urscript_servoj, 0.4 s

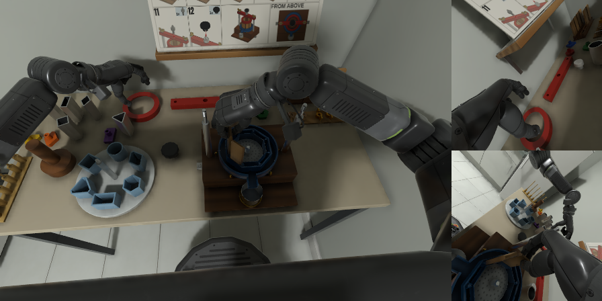R joints 57 38 -58 117 76 -69 -26, 392 -41 183, 17 4 -98, 0 100 4, 4, tips 14 38 124, 23 56 125, 6 57 125, -10 43 56, -22 42 51. L joints 49 47 -46 88 70 -47 -10, 588 230 150, 21 -15 -97, -79 56 -25, 70, tips 15 -4 124, 23 -89 125, 6 -89 125, -10 -41 65, -22 -39 59. Torso joints 308. Base. Head -4 57. Camera 75 -4 623, 51 -4 -86, -8 -100 0
servoj([0.9944, 0.6710, -1.0178, 2.0413, 1.3278, -1.2017, -0.4543]) # right
rq_move(245) # right
set_thumb([0.014, 0.038, 0.124]) # right
set_index([0.023, 0.056, 0.125]) # right
set_middle([0.006, 0.057, 0.125]) # right
set_ring([-0.010, 0.043, 0.056]) # right
set_little([-0.022, 0.042, 0.051]) # right
servoj([0.8537, 0.8241, -0.7992, 1.5422, 1.2136, -0.8163, -0.1691]) # left
rq_move(69) # left
set_thumb([0.015, -0.004, 0.124]) # left
set_index([0.023, -0.089, 0.125]) # left
set_middle([0.006, -0.089, 0.125]) # left
set_ring([-0.010, -0.041, 0.065]) # left
set_little([-0.022, -0.039, 0.059]) # left
set_torso([0.308])
set_base([0.000, 0.000, 0.0000])
set_head([-0.0756, 1.0006])

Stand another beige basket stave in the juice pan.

rq_move(236) # right
set_thumb([0.014, 0.036, 0.124]) # right
set_index([0.023, 0.059, 0.125]) # right
set_middle([0.006, 0.059, 0.125]) # right
set_little([-0.021, 0.041, 0.051]) # right
servoj([0.8538, 0.8246, -0.7990, 1.5434, 1.2132, -0.8165, -0.1683]) # left
rq_move(70) # left
set_thumb([0.015, -0.005, 0.124]) # left
set_base([0.000, 0.000, 0.0002])
